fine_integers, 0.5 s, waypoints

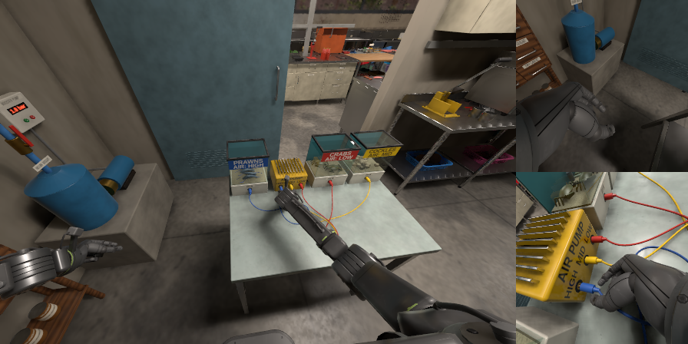R 658 -199 39, 77 32 -56, 0 -87 -50, 10, tips 13 23 104, 13 55 105, 6 36 60, -8 33 53, -19 34 48. L 426 404 142, 31 -56 -77, -54 -77 34, 15, tips 13 -20 104, 13 -59 105, 5 -36 62, -8 -34 56, -18 -33 50. Base. Camera 136 -9 684, 72 -10 -68, -13 -99 0
65765,-19894,3877,-24051,2970,-11268,973,1296,2338,10427,1281,5522,10508,568,3620,6047,-797,3303,5335,-1857,3356,4788,42644,40386,14238,24840,-6318,6407,1504,1265,-2000,10449,1291,-5896,10532,481,-3632,6233,-804,-3356,5559,-1787,-3300,4983,0,0,0

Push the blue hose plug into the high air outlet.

65803,-19915,3905,-24082,2936,-11170,0,1257,3093,10431,1342,4772,10518,566,3655,6234,-821,3305,5484,-1729,3249,5049,42683,40418,14211,24846,-6322,6404,1513,1300,-1954,10444,1278,-5904,10504,471,-3649,6262,-809,-3356,5570,-1738,-3334,4919,-5,52,0
